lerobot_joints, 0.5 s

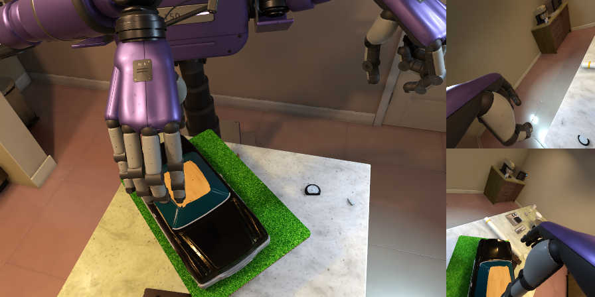R joints 118 6 -80 72 -105 94 -115, 831 56 402, 0 0 -100, 100 0 0, 168, tips 26 -18 216, 37 182 218, 7 183 219, -22 184 213, -49 181 180. L joints 135 64 -95 110 79 -111 82, 663 563 399, 1 -2 -100, -70 -71 1, 36, tips 27 -35 214, 29 -117 198, 11 -76 130, -17 -70 116, -37 -69 104. Torso joints 418. Camera 1324 197 971, -66 -6 -75, 2 100 -9
{"right_j1.pos": 118.0, "right_j2.pos": 6.1, "right_j3.pos": -79.9, "right_j4.pos": 72.3, "right_j5.pos": -105.4, "right_j6.pos": 94.0, "right_j7.pos": -115.5, "right_grip.pos": 100, "right_thumb_x.pos": 26.1, "right_thumb_y.pos": -18.5, "right_thumb_z.pos": 216.2, "right_index_x.pos": 36.9, "right_index_y.pos": 182.3, "right_index_z.pos": 218.3, "right_middle_x.pos": 6.9, "right_middle_y.pos": 183.1, "right_middle_z.pos": 219.3, "right_ring_x.pos": -21.9, "right_ring_y.pos": 183.8, "right_ring_z.pos": 212.8, "right_little_x.pos": -49.1, "right_little_y.pos": 180.7, "right_little_z.pos": 180.0, "left_j1.pos": 135.0, "left_j2.pos": 63.8, "left_j3.pos": -94.6, "left_j4.pos": 109.8, "left_j5.pos": 79.4, "left_j6.pos": -111.2, "left_j7.pos": 81.8, "left_grip.pos": 21, "left_thumb_x.pos": 26.6, "left_thumb_y.pos": -34.5, "left_thumb_z.pos": 214.5, "left_index_x.pos": 28.7, "left_index_y.pos": -117.0, "left_index_z.pos": 198.5, "left_middle_x.pos": 10.7, "left_middle_y.pos": -76.2, "left_middle_z.pos": 129.9, "left_ring_x.pos": -17.2, "left_ring_y.pos": -70.4, "left_ring_z.pos": 116.1, "left_little_x.pos": -37.4, "left_little_y.pos": -68.6, "left_little_z.pos": 104.5, "t1.pos": 418.4}

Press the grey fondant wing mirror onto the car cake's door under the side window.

{"right_j1.pos": 118.0, "right_j2.pos": 6.1, "right_j3.pos": -79.9, "right_j4.pos": 72.4, "right_j5.pos": -105.4, "right_j6.pos": 94.0, "right_j7.pos": -115.5, "right_grip.pos": 100, "right_thumb_x.pos": 26.1, "right_thumb_y.pos": -18.5, "right_thumb_z.pos": 216.2, "right_index_x.pos": 36.9, "right_index_y.pos": 182.3, "right_index_z.pos": 218.3, "right_middle_x.pos": 6.9, "right_middle_y.pos": 183.1, "right_middle_z.pos": 219.3, "right_ring_x.pos": -22.0, "right_ring_y.pos": 183.8, "right_ring_z.pos": 212.8, "right_little_x.pos": -49.1, "right_little_y.pos": 180.7, "right_little_z.pos": 180.1, "left_j1.pos": 140.8, "left_j2.pos": 57.1, "left_j3.pos": -110.8, "left_j4.pos": 108.7, "left_j5.pos": 83.4, "left_j6.pos": -111.8, "left_j7.pos": 104.7, "left_grip.pos": 8, "left_thumb_x.pos": 29.3, "left_thumb_y.pos": -53.0, "left_thumb_z.pos": 195.5, "left_index_x.pos": 30.1, "left_index_y.pos": -108.1, "left_index_z.pos": 198.2, "left_middle_x.pos": 10.7, "left_middle_y.pos": -76.4, "left_middle_z.pos": 130.0, "left_ring_x.pos": -17.0, "left_ring_y.pos": -69.6, "left_ring_z.pos": 116.6, "left_little_x.pos": -37.4, "left_little_y.pos": -68.4, "left_little_z.pos": 104.3, "t1.pos": 418.9}
